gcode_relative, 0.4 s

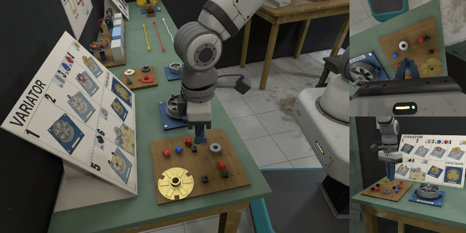R 519 171 71, -1 1 -100, 3 100 1, 13. Camera 531 534 451, 9 -75 -66, -100 -4 -9

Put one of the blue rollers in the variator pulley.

G91 G1 X30.6 Y-78.6 Z20.3 A0.1 B-0.1 C-6.7 S0.0
